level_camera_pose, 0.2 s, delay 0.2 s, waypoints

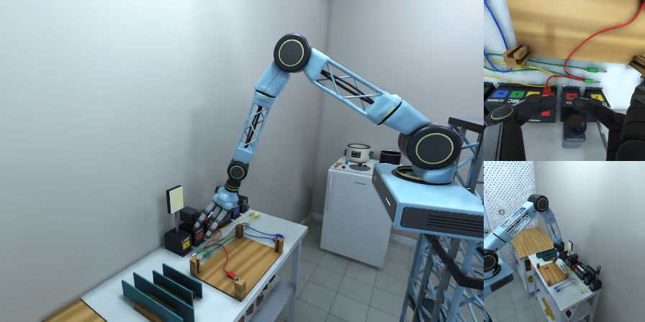R -96 585 1039, -31 94 13, -51 -5 -86, 25, tips 0 -25 158, 30 123 158, 0 23 160, -30 125 157. Camera 710, 0 28 96, 100 -1 0
R476646510469594513449495414025t500500500i500500500m500500500r500500500

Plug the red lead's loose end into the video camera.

R484634476482598505446494416025t500501499i500502499m500500501r500501500
